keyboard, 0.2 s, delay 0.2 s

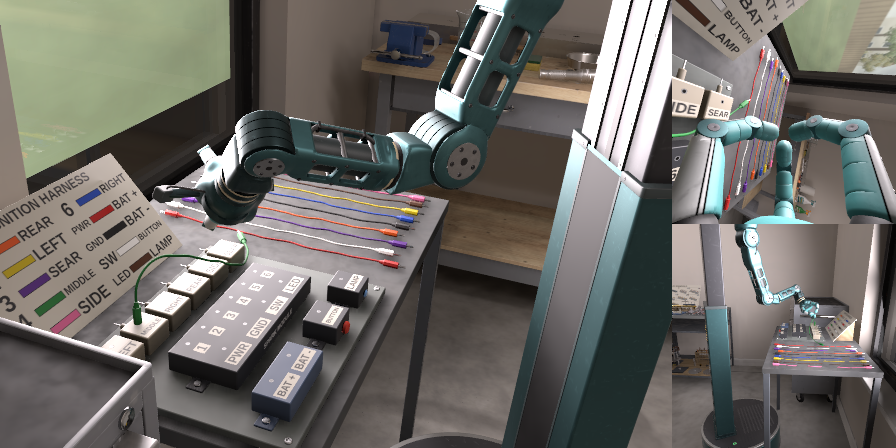R -143 430 942, -20 35 91, 41 -82 41, 14, tips 0 -16 136, 13 8 136, -13 7 137. Base. Camera 1397, 3 46 89, 100 -6 0

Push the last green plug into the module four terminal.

> d1 f14 w23 k12 e16 j9
